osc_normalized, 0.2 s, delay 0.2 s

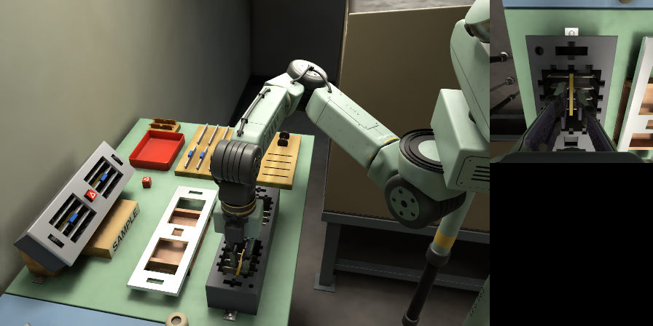R 564 124 37, 0 0 -100, 100 0 0, 13. Base. Camera 428 666 706, 18 -78 -61, -98 -21 -2

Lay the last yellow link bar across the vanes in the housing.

[-0.001, -0.003, 0.096, 0.000, 0.000, 0.000, 0.78, 0.000, 0.000, 0.000]
